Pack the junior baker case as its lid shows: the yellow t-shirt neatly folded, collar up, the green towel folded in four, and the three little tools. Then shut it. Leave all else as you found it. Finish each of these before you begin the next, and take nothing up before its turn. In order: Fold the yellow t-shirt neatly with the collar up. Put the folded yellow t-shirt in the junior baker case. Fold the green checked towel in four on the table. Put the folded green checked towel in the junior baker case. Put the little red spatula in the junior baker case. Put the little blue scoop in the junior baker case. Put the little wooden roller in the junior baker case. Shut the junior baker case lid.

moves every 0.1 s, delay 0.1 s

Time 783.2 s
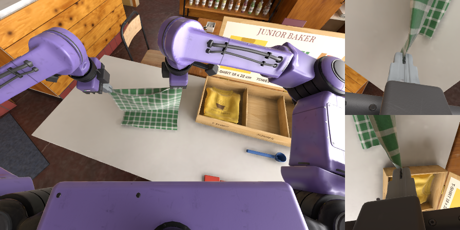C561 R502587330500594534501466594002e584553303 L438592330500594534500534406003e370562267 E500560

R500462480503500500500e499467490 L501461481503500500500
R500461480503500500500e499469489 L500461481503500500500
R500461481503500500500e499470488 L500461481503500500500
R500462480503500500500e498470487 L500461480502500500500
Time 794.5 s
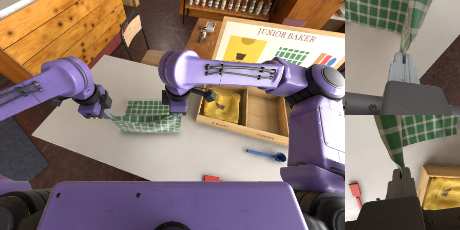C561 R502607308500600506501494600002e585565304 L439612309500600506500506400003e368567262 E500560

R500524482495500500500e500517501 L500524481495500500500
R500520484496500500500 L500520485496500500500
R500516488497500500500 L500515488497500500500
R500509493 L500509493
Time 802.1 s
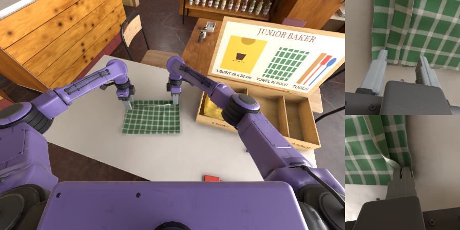C561 R503656358500597474501526597002e553591306 L442650351500599488500488401046e391584292 E500560

L515500494e496504495
L508501497503500499500
hold
hold
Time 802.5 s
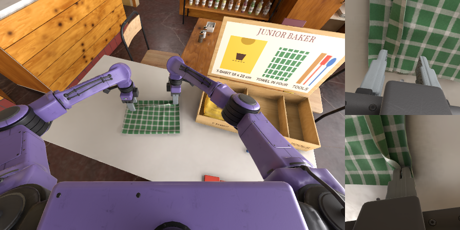C561 R503656358500597474501526597002e553591305 L446650349500600494500494400046e390586291 E500560

hold
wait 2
L501500499501500500460
L510500496504500500460
L519500493507500501460
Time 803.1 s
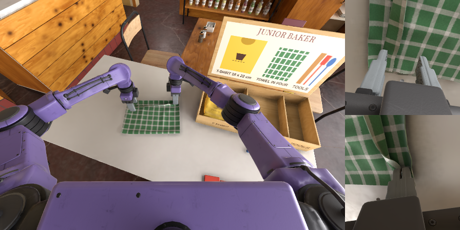C561 R503656358500597474501526597002e553591305 L446651349501600495500495400028e390586290 E500560

L526501491509500501487
L528502491509500500500
L529505492509500500500e505508502
L528508494509500500500
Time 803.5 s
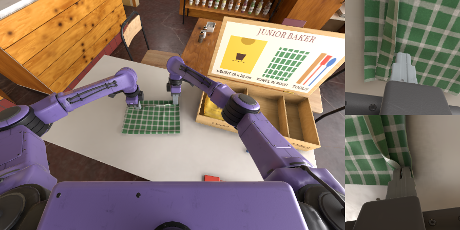C561 R503656358500597474501526597002e553592305 L455651346500600505500505400000e390586291 E500560

L526511498509500500500
L522511503508500500500
L517510511
L511508518503500500500
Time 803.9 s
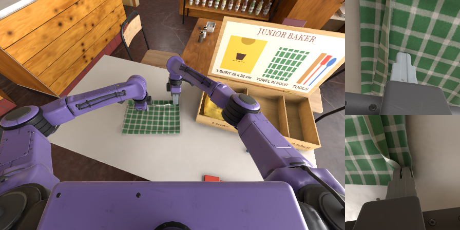C561 R503656358500597474501526597002e553591305 L464655346500599515500515401000e395589293 E500560

L504505522
L497502523e507504503
L492500520
L491499515
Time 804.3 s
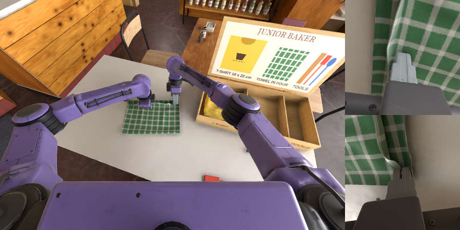C561 R503656358500597474501526597002e553591305 L465656353500599517500517401000e398591295 E500560

L493499509
hold
hold
hold
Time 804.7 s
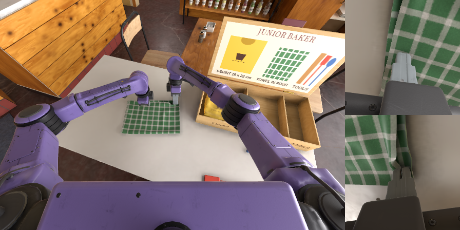C561 R503656358500597474501526597002e553592305 L463657356500599517500517401000e398590295 E500560

hold
hold
R500499500500500500518
hold
hold
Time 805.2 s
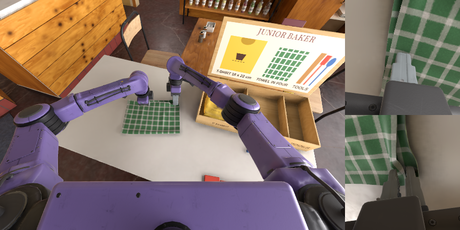C561 R503656358500597474501526597020e553591305 L463656356500599517500517401000e398590295 E500560

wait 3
R500500502 L500499501
R500501504 L501499501499500500500
R500500506501500500500 L501497502498500500500
R500500508 L502496502497500500500
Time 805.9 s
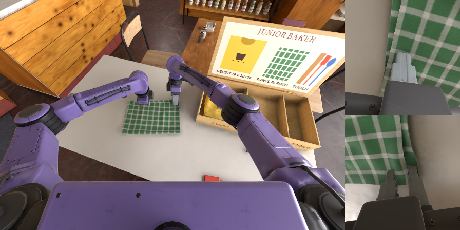C561 R503656359500597474501526597020e551591305 L463656357500599517500517401000e399590296 E500560

R501499510503500500500 L502495502497500499500
R500499510503500500500 L503495502497501500500
R500498508503500500500 L503496502497500500500
R500498506503500500500 L503496502497500500500
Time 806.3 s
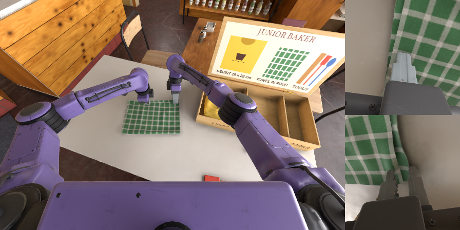C561 R503656362500597477501523597020e549590305 L464655358500599513499513401000e400589297 E500560

R500498504
Re501503499
hold
hold
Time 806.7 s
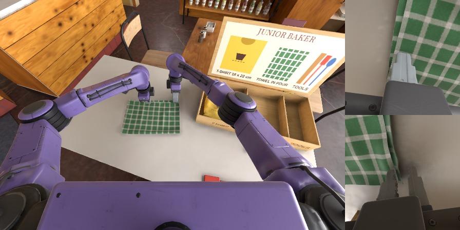C561 R503655363500598479501521598020e549590305 L465654358500599511500511401000e401589298 E500560

hold
hold
R500496500e500496500 L500495500e501497500
R500488500e500488500 L500488500e501489500
R500478500e501480500 L500479500e500480500
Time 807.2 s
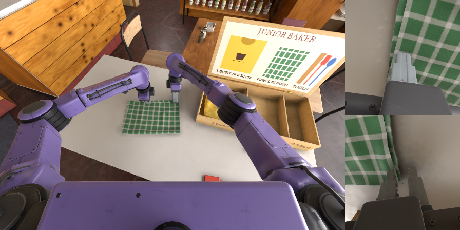C561 R503655363500598479501521598020e549589305 L465653358500599511500511401000e401588298 E500560

R500471499e502475501 L500472500e500474500
R501471499e502474501 L500470499e500473500
R500471500e502473501 L500471500e500473500
R500476500e500476500 L500476500e500476500
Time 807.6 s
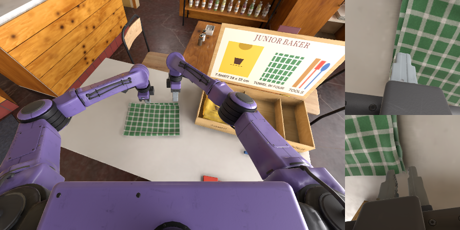C561 R503653363500598479501521598020e550588306 L465652358500599511500511401000e401587298 E500560

R500476500e500476500 L500477500e500476500
R500476500e499476500 L500477500e501476500
R500477500e499476500 L500477500e501476500
R500483500e497479499 L500483500e501481500
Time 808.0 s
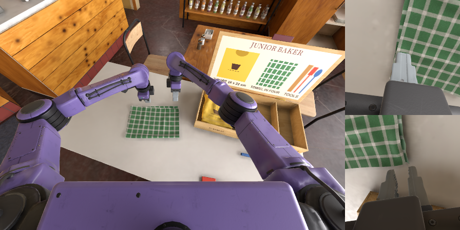C561 R503653363500598479501521598020e550588306 L465652358500599511500511401000e401587298 E500560

Re498488498
hold
hold
hold
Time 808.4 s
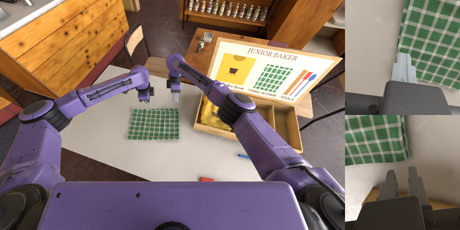C561 R503655363500598479501521598020e549590305 L464654358500599511500511401000e401589298 E500560

hold
hold
R499500494501504500517 L501499499500497500537
R499500487502508499500 L501500500499493500500
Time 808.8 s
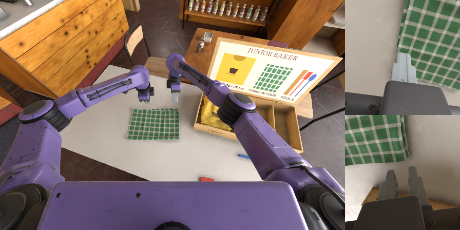C561 R503655363499598480502520598037e550590305 L465654358500599511501511401013e401589298 E500560

R498500478503512499500 L501501500498488500500
R497500472504515499500 L502502500498484499500
R495501467504518498500 L502502500498482499500
R493502464504520498500e531507496 L502503499498480499500e505502502
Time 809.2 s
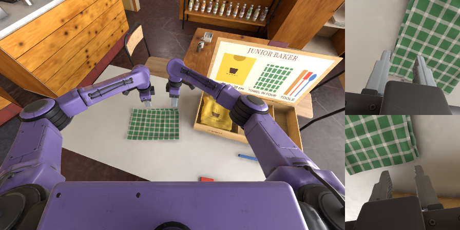C561 R501655354498599485519515597037e563593305 L465654358499600508518508402037e402588299 E500560

R492502464504521498500e526506495 L502504499497479499500
R492502466504522498500e521505495 L502505499497479499500
R492502468505522498500e516502497 L502505500497479499500
R491503469505521498500e512501498 L503505500497479499500
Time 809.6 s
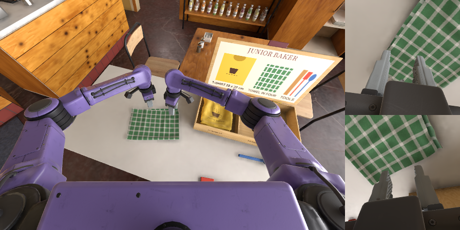C561 R499656342498600492545508589037e571595303 L466656358499600504543505410037e405589300 E500560

R491504471505521498500e509501498 L502506500497479499500
R491503473504521498500 L502506500498479499500
R492504475504521498500 L502507499498479499500
R491504476504521499500 L503507499499479499500
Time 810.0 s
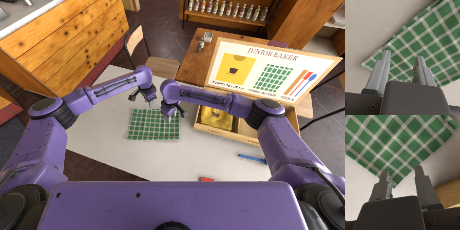C561 R495657332499600498567502575037e574594303 L467658358499600501565501424037e407589301 E500560

R489505478503522500500e497501500 L503507499499479499500
R487507480502522501500e494503500 L503508500500478500500e504504501
R484509482501522501500e489505500 L503509500500478500500
R481510484501521501500e485505501 L504510499500478500500
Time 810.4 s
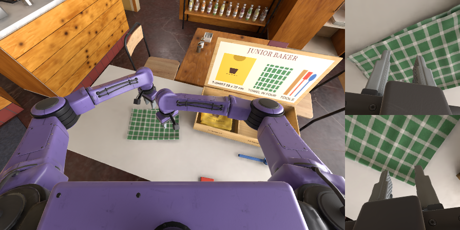C561 R491660325499600502584499554037e572595303 L468661358499600500583501445037e408590301 E500560

R477511486502521501500e480505501 L504511499500478500500
R475514488502522501500e477507500 L504512499500478500500
R473515490502522501500e474507499 L504513499500479500500
R472516491502522501500e472508498 L504513499500479500500
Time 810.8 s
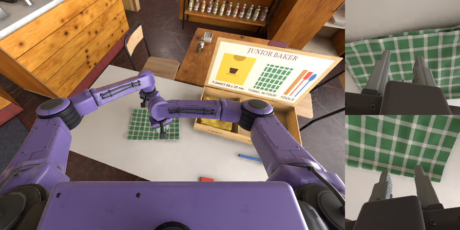C561 R482665320500600504596499529037e564597303 L469666357499600500595500470037e410591301 E500560

R472515493502521501500e472508497 L504513499500480500500
R473514495502519501500 L503512499501481500500
R478512497501515501500 L503511499501484500500
R483510498501511501500 L502508499500488500500
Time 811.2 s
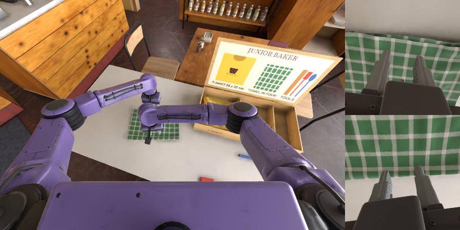C561 R473670318500600506600499505037e554600302 L470670357499600500600501493037e412592302 E500560

R490505499501507501500 L502505500500493500500
L501502500
R499500500
hold
